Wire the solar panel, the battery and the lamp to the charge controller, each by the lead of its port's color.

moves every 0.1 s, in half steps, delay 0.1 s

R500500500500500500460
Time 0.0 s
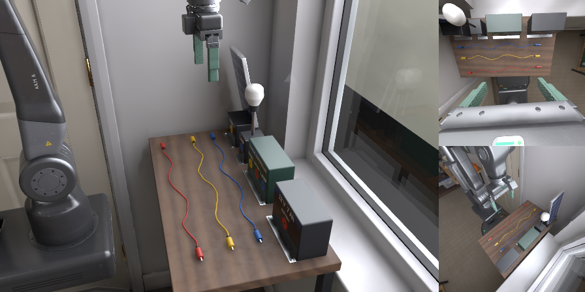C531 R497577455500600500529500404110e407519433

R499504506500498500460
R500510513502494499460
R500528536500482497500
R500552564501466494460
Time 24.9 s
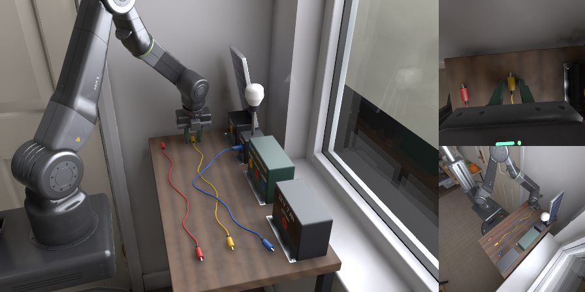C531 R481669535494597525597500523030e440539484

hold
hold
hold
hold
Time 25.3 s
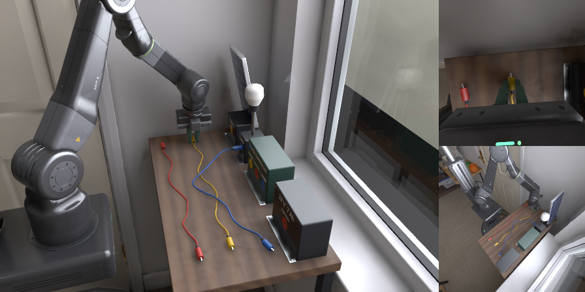C531 R481669535494597525597500523013e440538484

hold
R499490498
R499476498502502499500
R502450499502506499500
R503432498500514500500
R512438498500534500500
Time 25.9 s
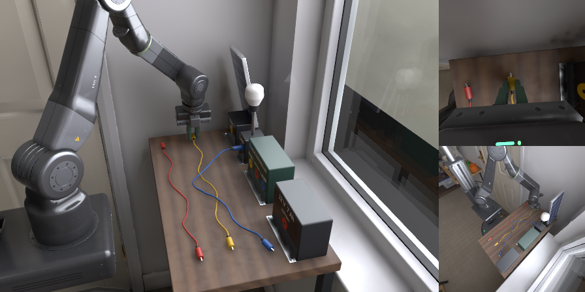C531 R481662535495597525598499520013e437534479

R517456499500552500500
R522478498500564500500
R524492499500568500500
R524500499500572500500
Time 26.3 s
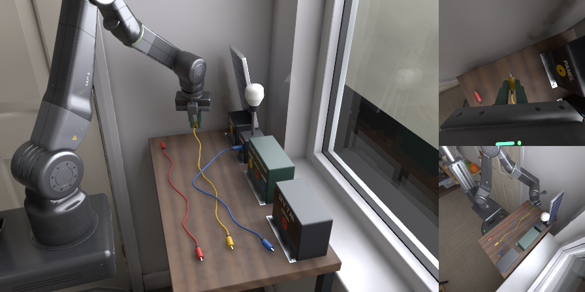C531 R485654535504597525599500487013e434532476

R524498499500572500500
R525498496502572499500
R525498496502572499500
R523500497500572500500
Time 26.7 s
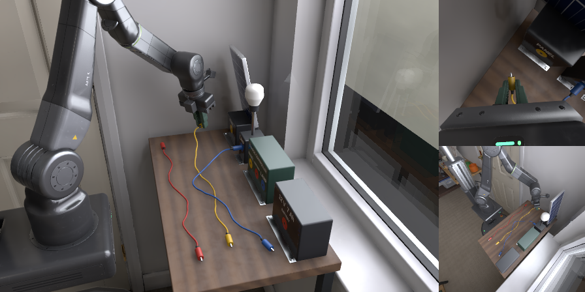C531 R490654535516597520579500439013e433533477

R525502496500572500500
R530508496500564500500
R534514498500554500500
R534520501502534499500
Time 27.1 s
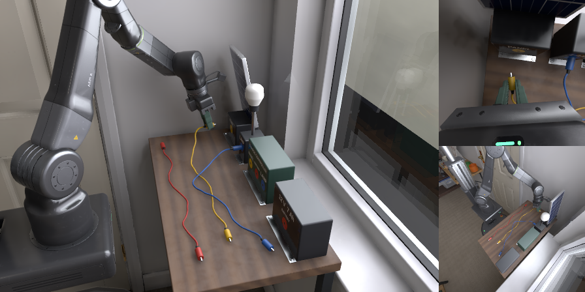C531 R496655535523597510539500408013e435535481

R530520502502516499500
R520514502
R511506501
hold
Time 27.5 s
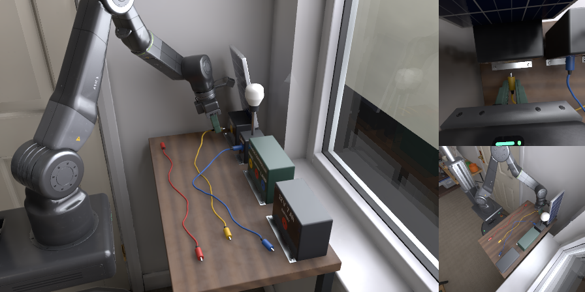C531 R502659536525597506523500403013e439539486

hold
hold
R503498498
R509500498
R512500498
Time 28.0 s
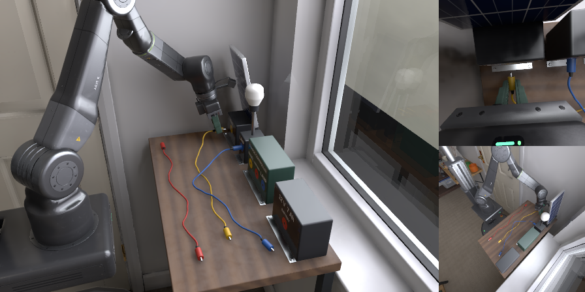C531 R504660536525597506524500403013e440540486

R513498500
R513498500
R514498499
R516498500
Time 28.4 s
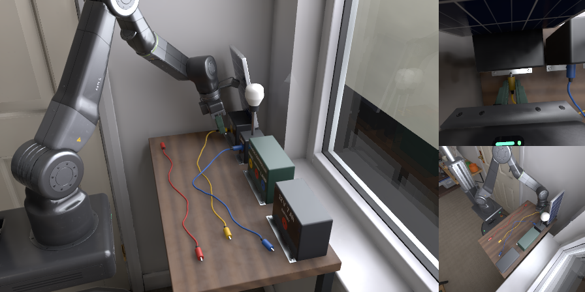C531 R506660536525597506524500403013e442541487

R517498502
R517500502
R518500504
R519500505
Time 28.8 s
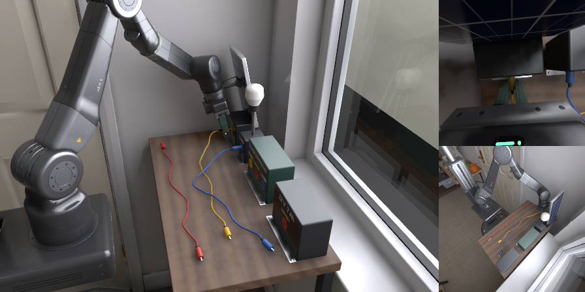C531 R509659537525597506524500403013e443542487

R518500504
hold
hold
R508500501
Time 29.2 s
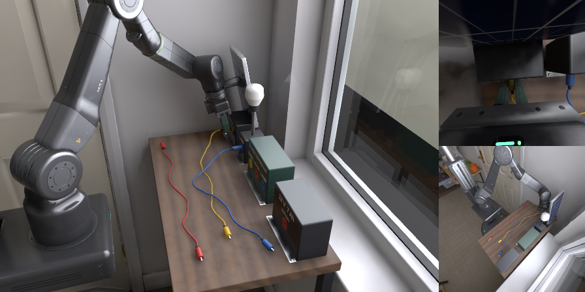C531 R510659537524597505524500403013e444543488

R503500500
R499500498
R496500498
hold
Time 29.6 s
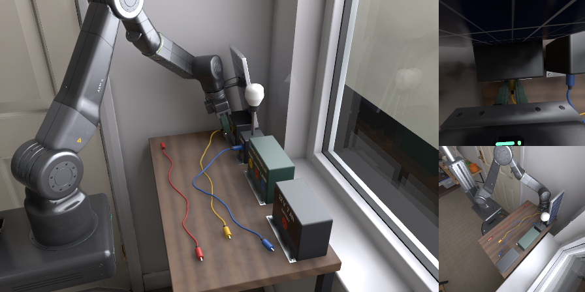C531 R510660537524597506524500403013e444542487

hold
R498500497500500500517
hold
hold
hold
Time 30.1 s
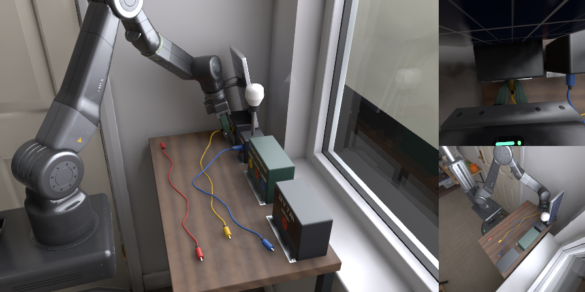C531 R510660537525597506524500403013e444542487

hold
hold
R499494498
R499490498
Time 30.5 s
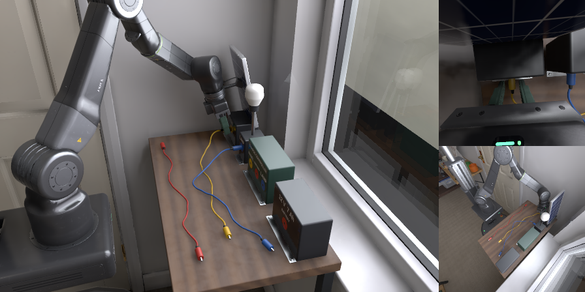C531 R509660537525597506524500403030e443542487

R492480496
R482470494
R468468479500506500500
R452474456500514500500
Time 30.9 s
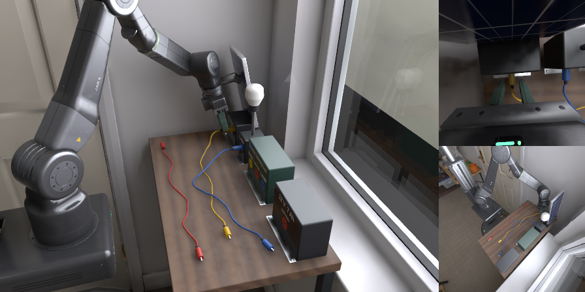C531 R507655536525597506523500403030e441540485

R452486423500524500500
R470494391502538499500
R491498369500550500500
R505498361500554500500
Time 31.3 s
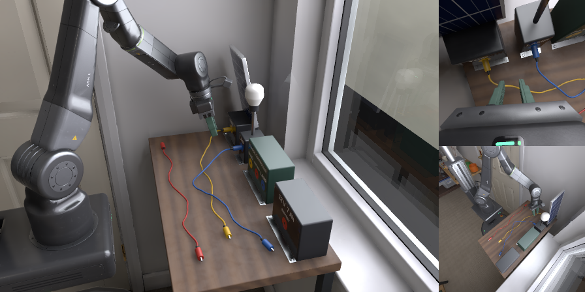C531 R500653518526596501501500400030e435533476

R511500359500556500500
R511500359500558500500
R512498360498556501500
R512498360498556501500
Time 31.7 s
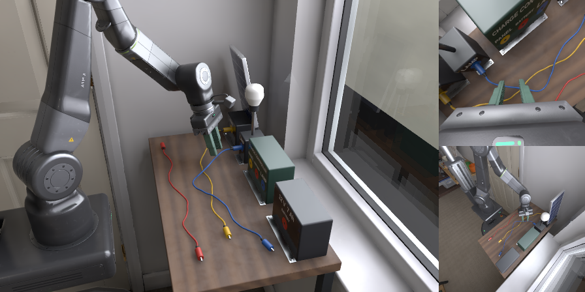C531 R502653488524597490460501408030e435528464

R511500359498556501500
R509500360500556500500
R510500362499556498500
R510500362497558500500
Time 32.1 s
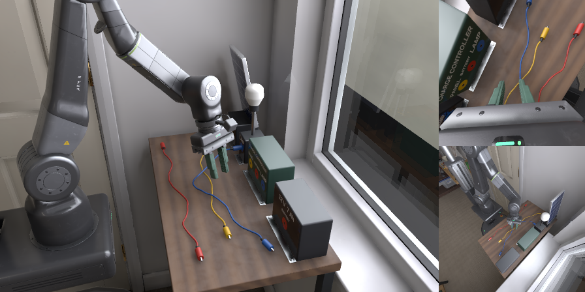C531 R505653458517597482427501432030e438526454

R510504364498556501500
R509510370500552500500
R509516393497544500500
R507518428497530500500
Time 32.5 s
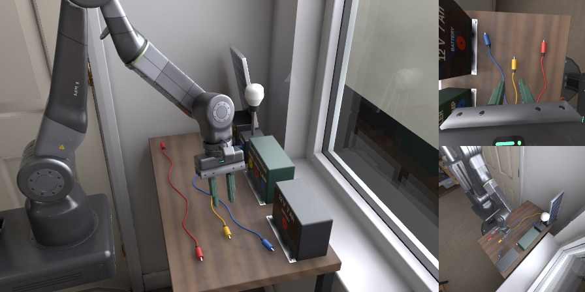C531 R507655430509597477406500466030e443526444

R505516461497516500500
R500512484
hold
R500500500500500500500
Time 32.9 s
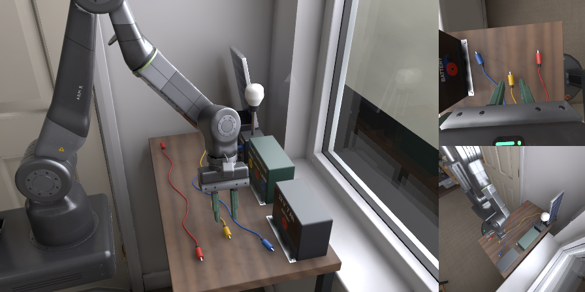C531 R508658423506597475403500476030e449528442

hold
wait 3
R498500501
R497500502
hold
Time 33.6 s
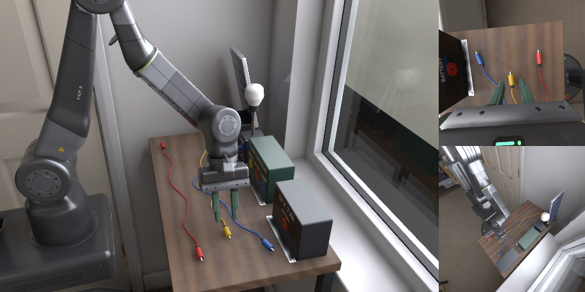C531 R508658423506597475403500476030e449528442

hold
hold
R500502500
R500510500
R498524501500498500500
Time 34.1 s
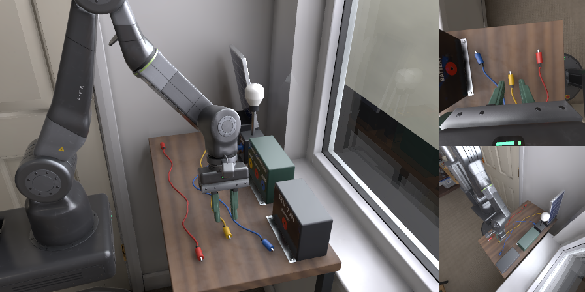C531 R508659423506597475403500476030e450529442

R498536501500496500500
R500540500502494499500
R500538500
R497526500500496500500
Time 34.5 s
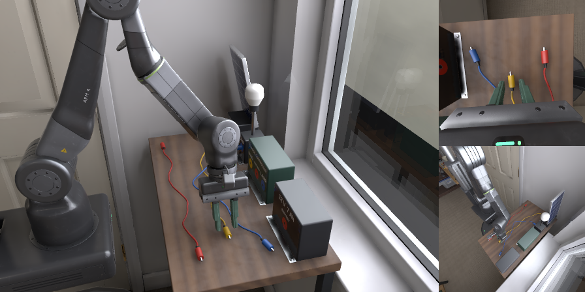C531 R508667423507597476404500473030e457532443

R497514500
R500504500
hold
hold
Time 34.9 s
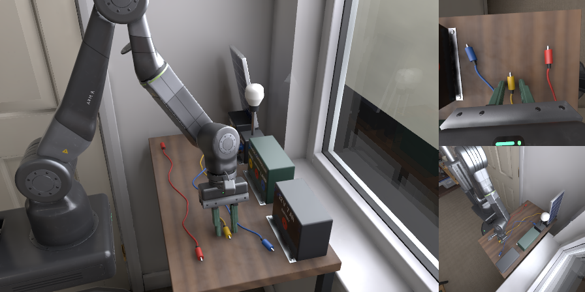C531 R508669423507597475404500472030e458533443

R497500500500500500470
hold
hold
hold
hold
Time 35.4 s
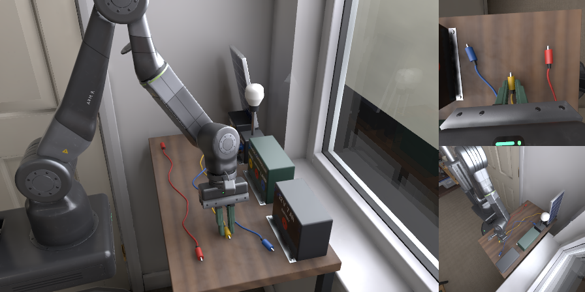C531 R508669423507597476404500472013e458533443

hold
R497490500
R498476501
R499452508499494498500
R499434518499486498500
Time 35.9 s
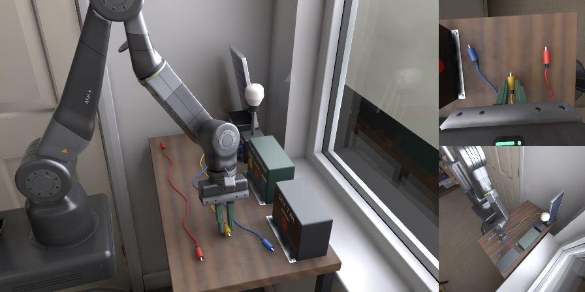C531 R508666424507597475404500472013e456532443

R501438540500470500500
R503456564501452502500
R503478582500438500500
R504492589500432500500
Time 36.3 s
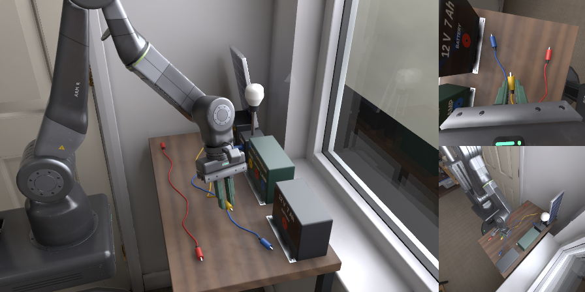C531 R509655434514597478415500447013e444527444

R504498592501430502500
R504500592503428500500
R502500593502428499500
R501500591502430499500
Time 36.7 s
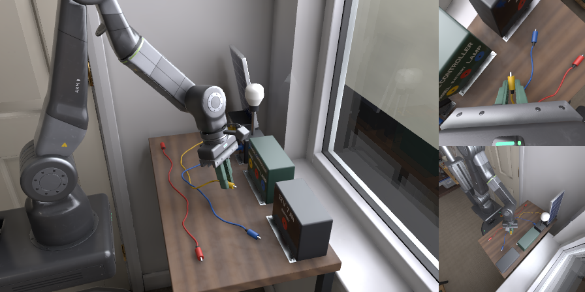C531 R509654454523597488454500411013e440526449

R502500593501430502500
R504502592501432502500
R512508583500440500500
R519516569500450500500
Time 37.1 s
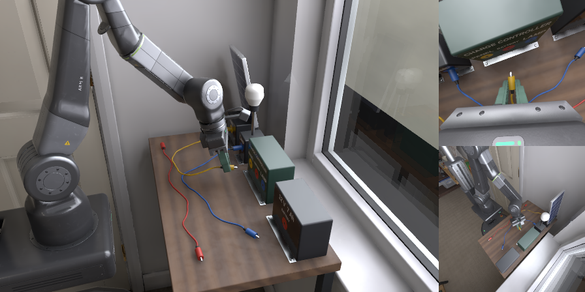C531 R510655474526597500503500400013e439527454

R523520545501468502500
R524520524503484500500
R519514508
R510508503
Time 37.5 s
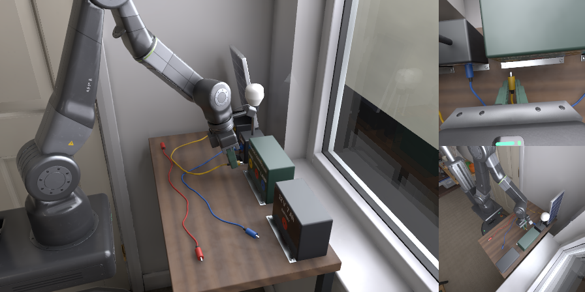C531 R515659483524597506524500403013e446531461

hold
hold
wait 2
R503498498
R508498497
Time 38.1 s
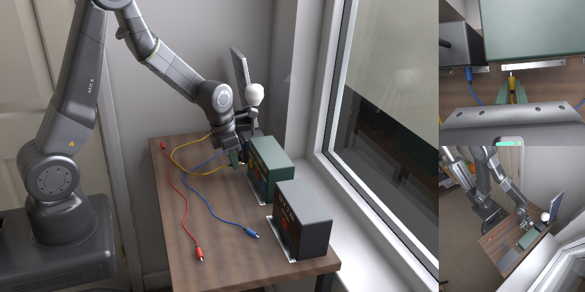C531 R516660483525597506524500403013e447531461

R510498497
R512500498
R513500500
R514498502
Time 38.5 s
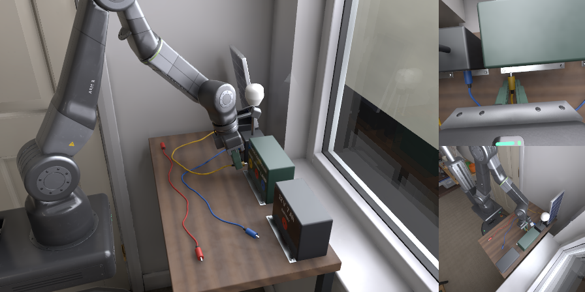C531 R518660483525597506524500403013e448532461

R514498502
R514498502
R515498503
R518498504
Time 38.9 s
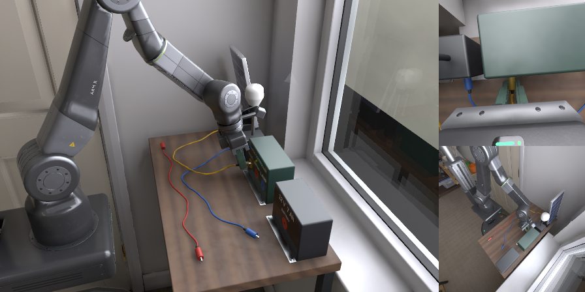C531 R521660483524597506524500403013e450533461

R519498505499500498500
R518500504
R515498503
hold
